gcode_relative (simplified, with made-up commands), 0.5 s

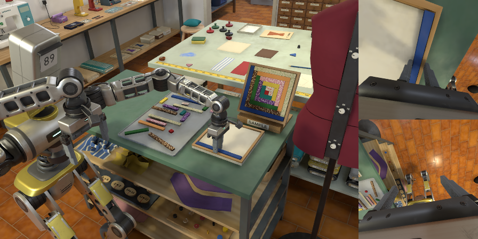R 394 -86 369, 0 0 -100, 0 -100 0, 110. L 513 440 36, 0 -12 -99, 0 -99 12, 29. Base. Camera 1042 -502 927, -50 66 -56, 82 56 -8

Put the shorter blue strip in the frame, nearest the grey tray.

T2 G91 G1 X-19.2 Y17.6 Z46.0 A6.9 B-0.1 C0.0 S29.5
